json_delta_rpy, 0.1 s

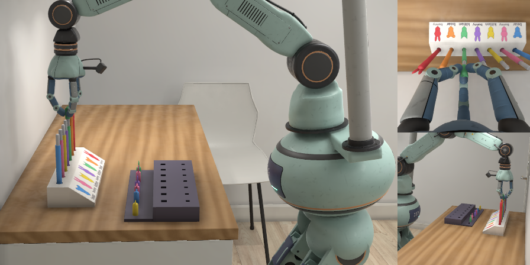R 613 -29 187, 1 0 -100, 51 86 0, 7, tips 0 -11 146, 11 6 146, -10 5 146. Base. Camera 414 1594 558, -9 -96 -26, -100 9 2

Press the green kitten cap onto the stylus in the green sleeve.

{"arm": {"position": {"x": 0.0, "y": 0.0, "z": -4.5}, "grip": 0.00}}
